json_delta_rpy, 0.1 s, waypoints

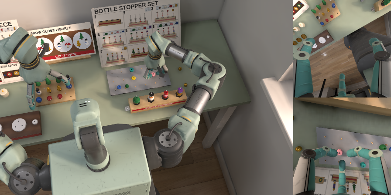R 526 -299 54, -1 0 -100, 37 93 0, 26, tips 0 -21 133, 18 10 133, -18 10 133. L 352 152 375, 0 0 -100, 0 -100 0, 142, tips 0 82 147, 71 -41 147, -71 -41 147. Base. Camera -248 -54 1315, 45 -13 -88, -22 -98 3

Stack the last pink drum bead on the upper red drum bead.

{"right": {"position": {"x": 18.1, "y": -5.5, "z": -13.4}, "rotation": {"roll": -0.1, "pitch": -0.4, "yaw": 0.4}, "index": {"index_x": 0.1, "index_y": 0.0, "index_z": -0.1}, "middle": {"middle_x": 0.4, "middle_y": -0.3, "middle_z": 0.0}}, "left": {"position": {"x": -0.3, "y": 0.5, "z": 0.0}}, "base": {"forward": -0.3, "left": -0.2, "turn_left": 0.0}}
